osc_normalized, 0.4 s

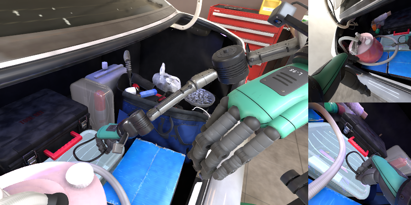R 649 -423 617, 8 -11 -99, 77 -63 13, 0, tips 14 40 125, 19 55 127, 4 51 126, -13 48 122, -27 49 109. L 491 -71 968, 0 0 -100, -100 0 0, 96, tips 15 12 123, 21 -106 124, 4 -106 125, -13 -107 122, -28 -104 102. Camera 677 70 1165, -31 -77 -55, -95 31 10

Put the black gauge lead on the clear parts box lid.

[0.004, 0.000, 0.000, 0.003, -0.002, 0.021, 1.00, 0.000, 0.000, 0.000, 0.000, 0.000, 0.000, 0.000, 0.000, 0.000, 0.000, 0.000, 0.000, 0.000, 0.000, 0.000, 0.000, 0.000, 0.000, 0.000, 0.000, 0.000, -1.00, 0.000, 0.000, 0.000, 0.000, 0.000, 0.000, 0.000, 0.000, 0.000, 0.000, 0.000, 0.000, 0.000, 0.000, 0.000]
